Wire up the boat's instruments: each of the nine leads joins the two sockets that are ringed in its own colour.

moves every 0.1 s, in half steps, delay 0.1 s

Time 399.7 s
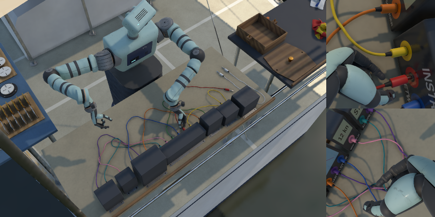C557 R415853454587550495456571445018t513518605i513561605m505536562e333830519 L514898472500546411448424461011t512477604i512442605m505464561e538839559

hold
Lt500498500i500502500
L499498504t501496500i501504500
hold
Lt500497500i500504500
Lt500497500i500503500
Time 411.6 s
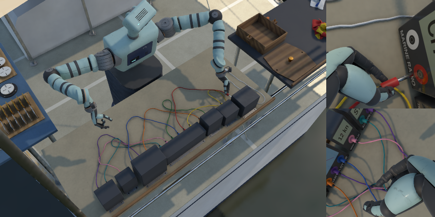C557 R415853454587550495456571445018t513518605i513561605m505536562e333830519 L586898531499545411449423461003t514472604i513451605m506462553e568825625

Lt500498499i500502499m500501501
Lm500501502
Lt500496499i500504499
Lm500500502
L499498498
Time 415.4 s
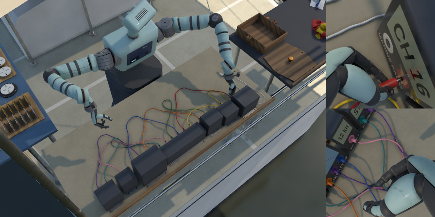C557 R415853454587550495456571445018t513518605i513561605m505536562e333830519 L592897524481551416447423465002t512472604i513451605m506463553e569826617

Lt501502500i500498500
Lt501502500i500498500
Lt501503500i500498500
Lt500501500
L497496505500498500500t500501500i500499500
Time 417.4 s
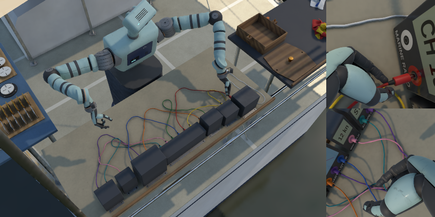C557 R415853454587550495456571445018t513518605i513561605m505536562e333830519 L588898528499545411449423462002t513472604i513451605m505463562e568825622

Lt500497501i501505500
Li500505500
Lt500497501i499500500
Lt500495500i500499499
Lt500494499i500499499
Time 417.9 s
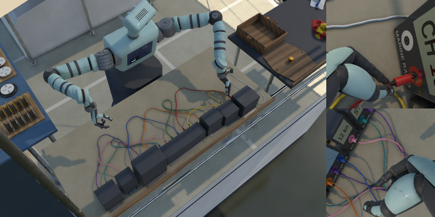C557 R415853454587550495456571445018t513518605i513561605m505536562e333830519 L588898529499545411449423462000t513470605i513454606m505463562e568825622

Lt500496499i501503499
Lt500493498i501510497m500500499
Lt501489496i503514495m500500497
Lt501487495i503515494
Lm500500497
Lm500500497
hold
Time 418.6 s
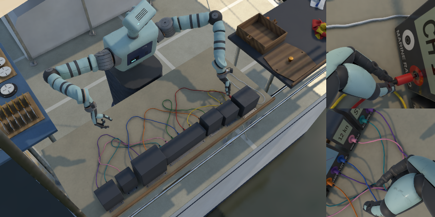C557 R415853454587550495456571445018t513518605i513561605m505536562e333830519 L588898529499545411449423462000t517468605i521456606m505463559e568825623

Lm500500497
L506494492e500496485
L510494486
L513494481i494513495m500500498
L514494479
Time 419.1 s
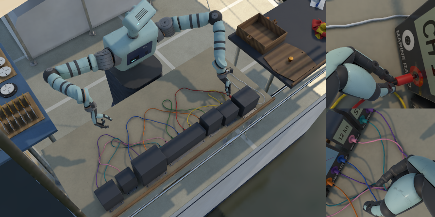C557 R415853454587550495456571445018t513518605i513561605m505536562e333830519 L588898529498545411450423462000t516469605i522457606m505463556e568825621

L514496479
L513498479m500499498
L511498480
L511496480
hold
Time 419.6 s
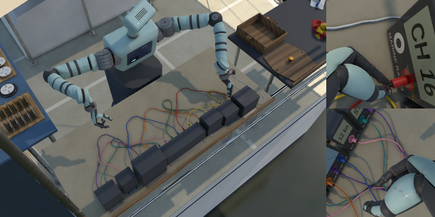C557 R415853454587550495456571445018t513518605i513561605m505536562e333830518 L591898526498545411450423462000t509468604i514455606m505462553e568825618

hold
L498498494t506494498i502508497m500501502
L492496502t505505500i500494500m500502506
L493496504t504513500i498483500m500500507
Lt503514500i498484499m500499506
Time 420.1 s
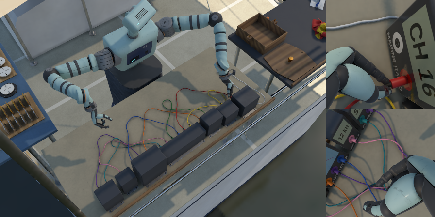C557 R415853454587550495456571445018t513518605i513561605m505536562e333830518 L591898525499545411450423462000t510469604i514454606m505463555e568825618

L495496506t501510500i499488499m500500505
Li500496499
L495498506t500501500m500500501
L496496507i500501500m500500501
L495490518
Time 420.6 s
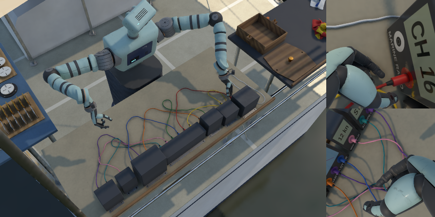C557 R415853454587550495456571445018t513518605i513561605m505536562e333830519 L590898526499545411449423462018t513482604i513439605m505464562e568825619

L493480531
L490464543
L488448550
L486438548
L486434542
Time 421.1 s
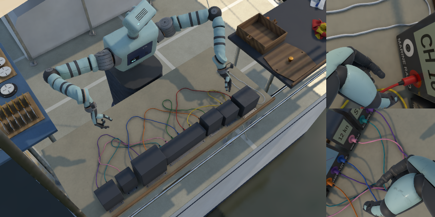C557 R415853454587550495456571445018t513518605i513561605m505536562e333830519 L588891535499545411449423462018t513482604i513439605m505464563e567821630

L491458526
L497484509
hold
L500498500
hold
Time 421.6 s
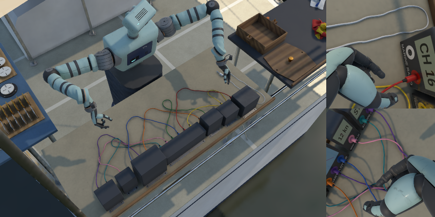C557 R415853454587550495456571445018t513518605i513561605m505536562e333830519 L586882540499545411449423462018t513482604i513439605m505464563e565819638

hold
B500504500
B500516500
B501531500
B501544500
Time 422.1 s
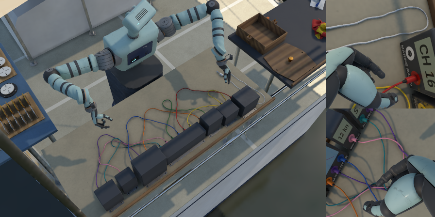C557 R416854455587549495457571445018t513518605i513561605m505536562e335830520 L587881541499545411449423462018t513482604i513439605m505464563e567819640

B501551500
B501551499
B501543499
B501531500
B500515500
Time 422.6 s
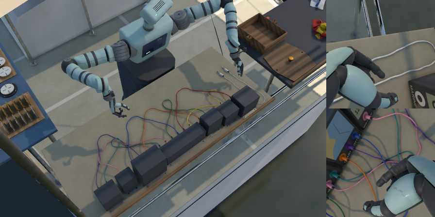C557 R439852472586550494456570445018t513518605i513561605m505536562e356830535 L610883557498544410450422462018t513482604i513439605m505464563e588819654

hold
hold
hold
hold
hold
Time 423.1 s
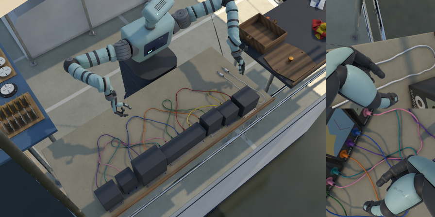C557 R440853472587549495456571445018t513518605i513561605m505536562e359830537 L611882558498545411449423462018t513482604i513439605m505464563e591819656

hold
hold
hold
hold
L495496504500484500500
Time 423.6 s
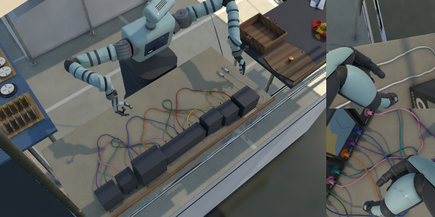C557 R441853473587550495456571445018t513518605i513561605m505536562e359830537 L612882558498545411449423462018t513482604i513439605m505464563e591819657

L491496505501468502500
L487494504501464502500
L486494502502464501500
L486494502502462501500
L486496502501462502500
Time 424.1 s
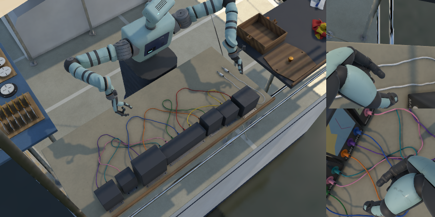C557 R441853473587550495456571445018t513518605i513561605m505536562e359830537 L610882559521546414462423450018t513482604i513439605m505464563e591818653

L489496504501464502500
L489496504501464502500
L488496502501464502500
L488496502502464501500e500492452
L488498502502464501500e498488453
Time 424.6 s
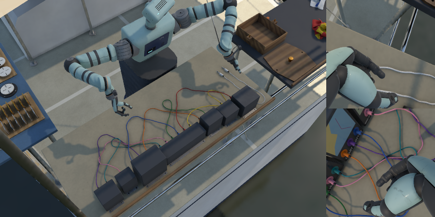C557 R441853473587550495456571445018t513518605i513561605m505536562e359830537 L608881560548547426483422439018t513482604i513439605m505464563e592817643

L488498502501462502500
L488498502501462502500
L488498502501464502500
L488498502499464502500
L488498502499464502500
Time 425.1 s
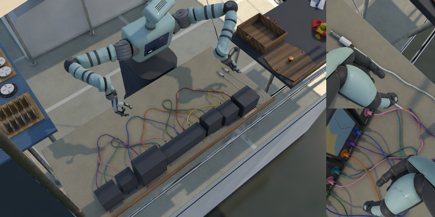C557 R441853472587550495456571445018t513518605i513561605m505536562e359830537 L605881561570549448507423437018t513482604i513439605m505464563e591815631

L488500502501464502500
L490500501501462502500
L490500501498462501500
L488502502498464501500
L490502503499464502500
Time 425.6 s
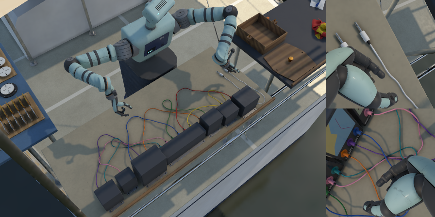C557 R441853472587550495456571445018t513518605i513561605m505536562e359830537 L603882561583550475529423444018t513482604i513439605m505464563e590816621

L490500503501464502500
L490500503501464504500
L492502500504466507500
L492502500507468510500
L492502502508468512500
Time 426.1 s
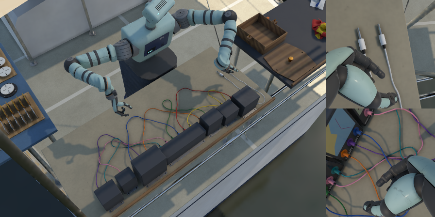C557 R441853472587550495456571445018t513518605i513561605m505536562e359830537 L600883562585553505549425456018t513482604i513439605m505464563e588818613

L495502504509468514500
L495502504509468516500
L494502502509468516500
L494502502507470517500
L495504504505470517500
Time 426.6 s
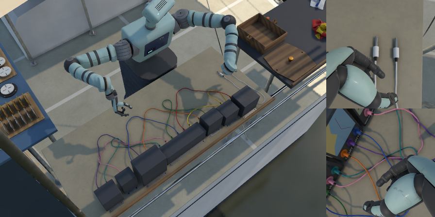C557 R441853472587550495456571445018t513518605i513561605m505536562e359830538 L598885563570562535571437469018t513482604i513439605m505464563e586822607

L495504506503468518500
L495504506503468518500
L495506506501468518500
L495506506501468518500
L495506506500470519500
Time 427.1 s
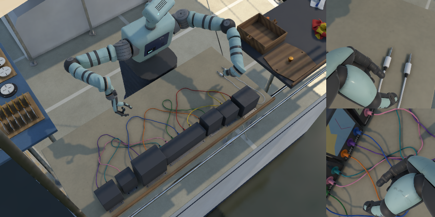C557 R441853472587550495456571445018t513518605i513561605m505536562e359830538 L595887564545570555587451491018t513482604i513439605m505464563e586827604

L495506506497470518500
L496506507497468518500
L495508510497468518500
L495510510495468518500
L497510509493468517500
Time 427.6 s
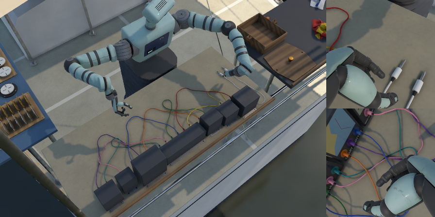C557 R441853472587550495456571445018t513518605i513561605m505536562e359830538 L593889565514576563593467519018t513482604i513439605m505464563e589833607

L497510509493468517500
L495510510493468517500
L495510510490468516500
L495510512488468516500
L495510512488470516500
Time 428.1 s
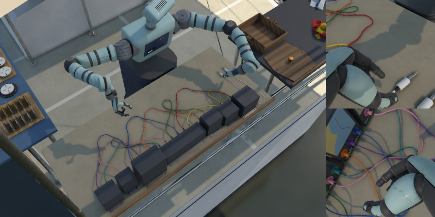C557 R441853472587550495456571445018t513518605i513561605m505536562e359830538 L591893567483580557586484548018t513482604i513439605m505464563e593840617

L495512512488470514500
L495512512487470512500
L497506509492480507500
L497500505
hold
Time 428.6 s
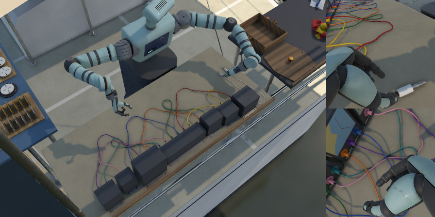C557 R441853473587550495456571445018t513518605i513561605m505536562e359830538 L589896569460582541571500570018t513482604i513439605m505464563e595845630

hold
L489516512501504502500t500498500i500502500
L481532520501506502500t500496500i500504500
L484530522t500496500i500504500
L486522517500502500500t500496500i500504500
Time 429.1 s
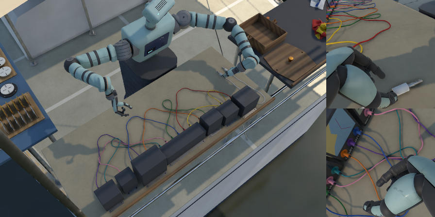C557 R441853472587550495456571445018t513518605i513561605m505536562e359830537 L587900571460582542573500569016t513481604i513441605m505464563e595847631

L490518514t500499500i500502500
L491516511t500497499i500504499m500500499
L494508508t500499500i500501500
Lt500499500i500502500
L499500502t500496499i501505499m500500499
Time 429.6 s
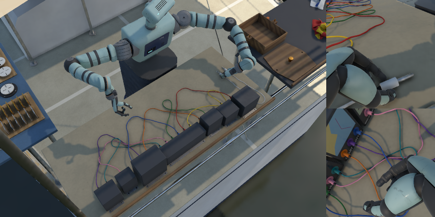C557 R441853473587550495456571445018t513518605i513561605m505536562e359830537 L585905574461582542573500568009t514476604i513446605m505464562e596849634

Lt500491498i501509498m500500497
L499500502t500491498
Lt499492498i500506498m500500497
Li501506498m500500497
Li501507498
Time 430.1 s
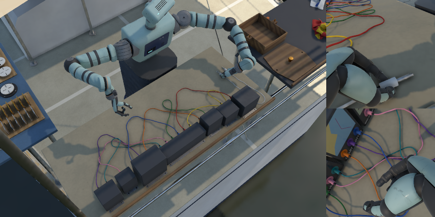C557 R441853473587550495456571445018t513518605i513561605m505536562e359830537 L585906574461581542573500568003t514473603i513450604m505464559e596849634

Lm500500497
Lt499493498
L499496502
L499482502t499492498m500500498
L498464501502502499500t500494499i501505499
L494450495505514494500t500497500i500502500m500499498
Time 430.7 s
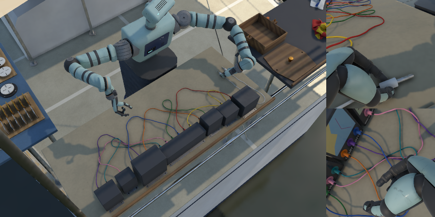C557 R441853472587550495456571445018t513518605i513561605m505536562e359830537 L585904574461581543573500568003t513472603i513450604m505464555e596848634

L491448490509526489500t500498500m500499500
L488458487512532486500t501497499i501504498
L487470485510534484500t501498499i501503498
L487480485508534485500t501496499i501504499m500500501
L485486486507532483500i500503500m500500502
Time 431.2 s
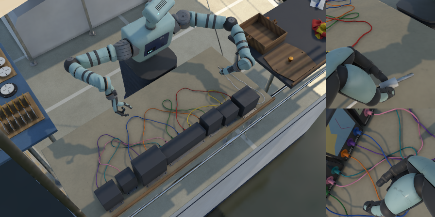C557 R441853472587550495456571445018t513518605i513561605m505536562e359830537 L583893571480581556586487549004t513473604i514450604m506463554e595841625

L483490486507532481500
L483492486505532482500i500504499
L483492486505534482500
L481492485503534482500
L481494485501532483500
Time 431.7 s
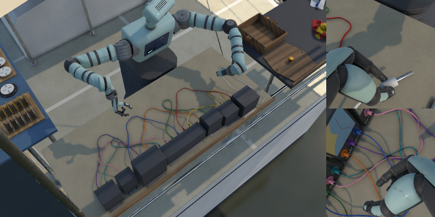C557 R441853472587550495456571445018t513518605i513561605m505536562e359830538 L580891567513577562593470519004t514472604i513450605m506463556e591835613

L481494485500532481500
L481494485499532482500
L481494485499532482500
L481494485497532482500
L481494485495534483500
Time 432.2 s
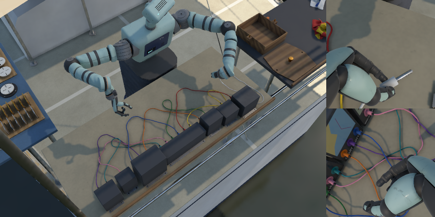C557 R441853472587550495456571445018t513518605i513561605m505536562e359830538 L576890562544572553588453490004t514472604i513450605m506463556e586830603

L479496486493534483500
L479496486493532483500
L481496485491532484500
L482498482491532486500
L482498482490532486500
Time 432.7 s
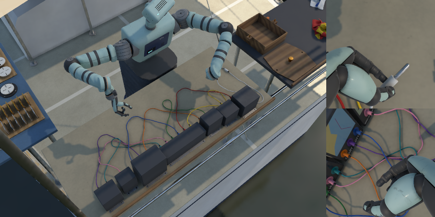C557 R441853472587550495456571445018t513518605i513561605m505536562e359830538 L571889556569565530572438468004t514472604i513450605m506463556e582826597

L481498485487532485500
L481498485488532487500
L483498484488532489500
L485500484491534490500
L484500482494536495500
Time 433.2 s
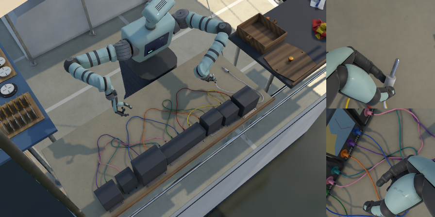C557 R441853472587550495456571445018t513518605i513561605m505536562e359830538 L567889550582557500551426456004t514472604i513450605m506463556e579823594

L486498481498538499500
L486498481498538499500t499497500
L485500479500538500500
L487500479500536500500
L488500481500536500500t500497499i501503499
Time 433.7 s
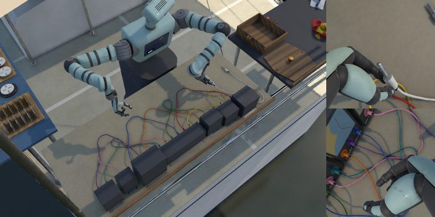C557 R441853472587550495456571445018t513518605i513561605m505536562e359830537 L562890543578554470531424443001t513470604i514452604m506463556e576821591

L490500480500538500500t500496499i500503500
L492502480500538500500t500498501i500500502m500501507
L492502480500538500500t499499501
L492502480498538499500t499499501i500502501
L494502479498536499500t499496500i500505499
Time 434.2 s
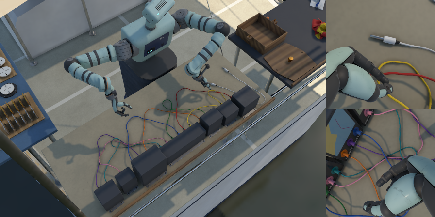C557 R441853472587550495456571445018t513518605i513561605m505536562e359830537 L559891535563554444508424435000t513467604i514453606m506464561e576820591

L496502487500526500500t500497499
Lt501493497i501508497m500500498
Lt501494498i501506498m500500497
Lt501496499i501504499
Lt500501500i500499500m500500499
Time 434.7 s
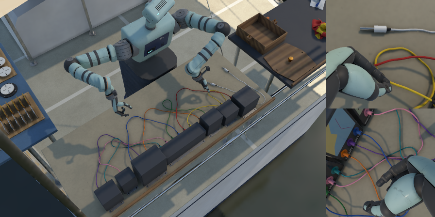C557 R441853472587550495456571445018t513518605i513561605m505536562e359830537 L557892531551554433496424435000t513465604i514457605m506464561e577820592

Lt500510501i499490501m500500502
Lt500516500i499484500
Li499485500
hold
Lt500504500
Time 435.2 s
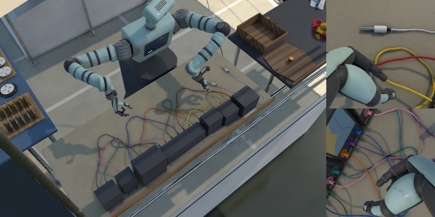C557 R441853472587550495456571445018t513518605i513561605m505536562e359830537 L557892532552554433496424435012t513478605i513443606m506464562e577821592

hold
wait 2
L499496502
L495492510
L490486516502500499500
L489482512516500497500
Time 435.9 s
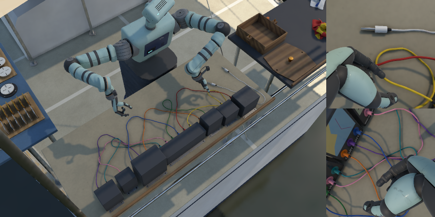C557 R441853472587550495456571445018t513518605i513561605m505536562e359830537 L557891532552554433496424435018t512482605i513439606m506464562e577820592

L488480502529500493500
L489480497537500491500
L491480497538500493500
L493480496538500493500
L493482498537500491500
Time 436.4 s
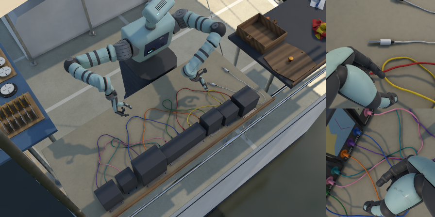C557 R440853472587550495456571445018t513518605i513561605m505536562e359830537 L554887533555566449492444418018t512482605i513439606m506464562e567815585

L491482499535500491500
L489482499536500493500
L491482497537500491500
L491482497537500491500
L491482499535500491500
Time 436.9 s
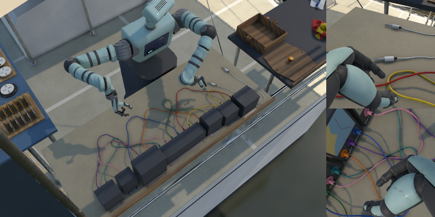C557 R441853472587550495456571445018t513518605i513561605m505536562e359830537 L552883532560576475489477403018t512482605i513439606m506464562e551811575

L491484499533500492500
L496490499522500495500
hold
hold
hold
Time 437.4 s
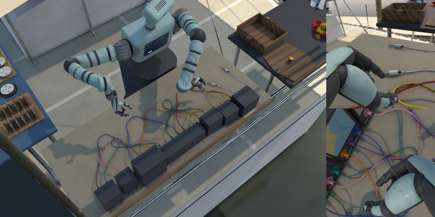C557 R440853472587550495456571445018t513518605i513561605m505536562e359830537 L550881532564576493489501401018t512482605i513439606m506464562e538812570

hold
hold
B500496500
B500483501
B499468502
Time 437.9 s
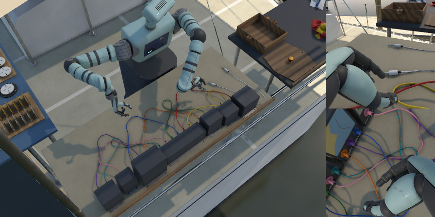C557 R440853472587550495456571445018t513518605i513561605m505536562e358830537 L550881532564576493488500401018t512482605i513439606m506464562e538812570

B499458503
B499457502
B499465502
B499481501
hold
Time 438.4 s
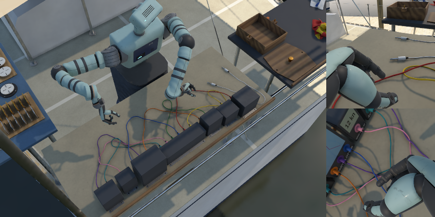C557 R423854459587549496457572445018t513518605i513561605m505536562e343830525 L532880520565576494489501401018t512482605i513439606m506464562e522812559

hold
hold
hold
hold
hold
